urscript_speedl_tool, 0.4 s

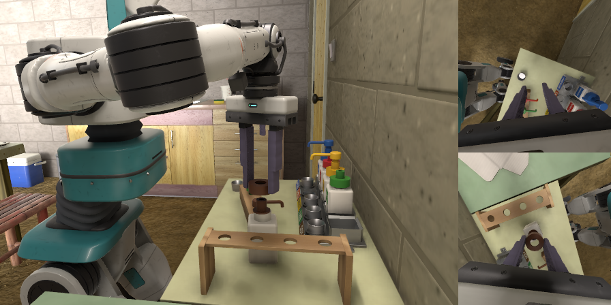R 54 205 606, -1 100 0, -78 -1 63, 46. L 74 176 1017, 0 100 0, 94 0 33, 42. Base. Camera 359, -1 23 97, 100 3 0

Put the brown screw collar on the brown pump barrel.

speedl(in_tool([0.008, -0.011, 0.017, 0.01, -0.01, 0.00]), a=5) # right
rq_move(180) # right
speedl(in_tool([0.000, 0.000, 0.000, 0.00, 0.00, 0.00]), a=5) # left
rq_move(172) # left
set_base([0.000, 0.000, 0.000])
